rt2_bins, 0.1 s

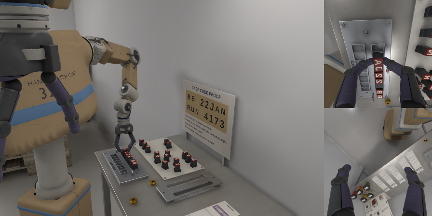R 338 -371 481, 0 0 -100, 0 100 0, 126, tips 0 -74 146, 0 74 147. L 93 406 51, 0 1 -100, 73 68 0, 16, tips 0 17 145, 0 -16 146. Base. Camera 580 -618 630, -26 92 -30, 96 28 0

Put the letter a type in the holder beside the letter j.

0 128 128 128 128 128 128 0 128 128 128 128 128 128 128 127 126 128 128 128 251 128 128 128 128 128 128 128 128 128
